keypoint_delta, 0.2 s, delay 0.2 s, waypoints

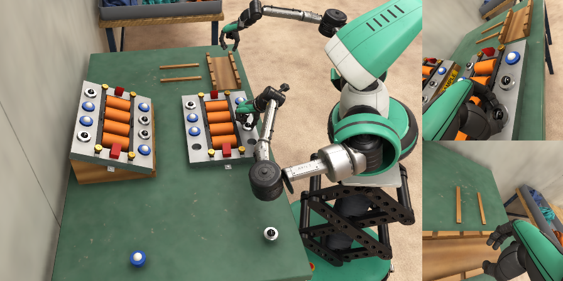R 81 920 1545, 0 100 0, -88 0 48, 27, tips 14 25 124, 24 68 126, 6 67 126, -10 40 65, -21 39 59. L 140 1006 1134, -1 100 2, 74 2 -68, 26, tips 15 -26 125, 24 -66 125, 6 -66 125, -10 -40 66, -21 -39 60. Base. Camera 1061, 0 70 72, 100 0 0

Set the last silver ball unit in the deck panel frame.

R499501500496499502504499497t500500500i500500500m500499499r500500500l500500499 L490460450513500488487500512t500510499i500488500m500488500r500500500l500500499 B500500500
